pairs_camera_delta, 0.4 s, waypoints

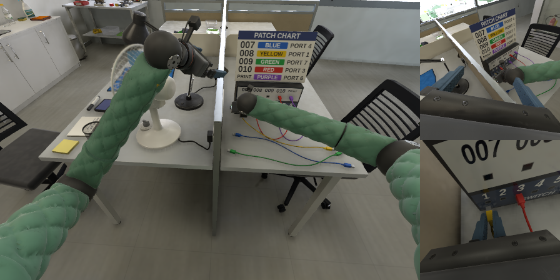R 160 -149 984, 5 -2 100, 100 5 -5, 13. L 0 -252 627, 53 -21 82, 65 72 -24, 110. Base. Camera 626, 0 -72 -69

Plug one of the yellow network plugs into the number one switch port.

R: position x=+0 y=-3 z=+3 rotation rx=+0.1 ry=-0.8 rz=-0.2 grip=-13 | L: position x=+0 y=+0 z=-1 rotation rx=+0.0 ry=+0.1 rz=+0.0 | base forward=+0 left=+0 turn_left=+0.0
